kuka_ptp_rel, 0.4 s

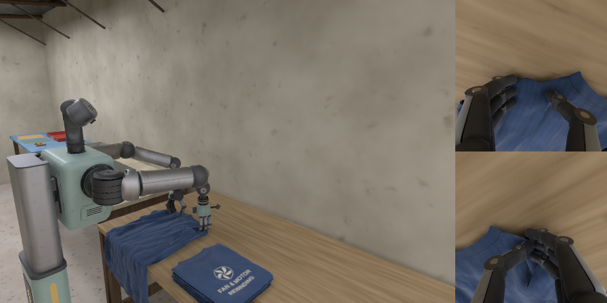R joints 87 14 -107 66 -72 5 -104, 610 -104 18, 0 1 -100, -39 -92 -1, 0, tips 0 -5 142, 23 0 143, 0 11 146, -23 2 144. L joints 88 20 -109 66 -71 6 -116, 624 159 19, 1 -1 -100, 27 -96 1, 49, tips 0 34 145, 23 -32 147, 0 -33 147, -23 -32 147. Torso joints 722. Base. Camera -305 -1176 804, 69 68 -24, 70 -71 1

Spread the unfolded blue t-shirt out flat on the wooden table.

R: PTP_REL {A1 0.01, A2 0.04, A3 0.01, A4 0.05, A5 0.00, A6 -0.01, A7 0.01}
L: GRIP(20.8)
L: SET_thumb({thumb_x 0.0, thumb_y -20.5, thumb_z -5.3})
L: SET_index({index_x 0.0, index_y 11.6, index_z -2.2})
L: SET_middle({middle_x 0.0, middle_y 11.8, middle_z -3.0})
L: SET_ring({ring_x 0.0, ring_y 11.1, ring_z -2.0})
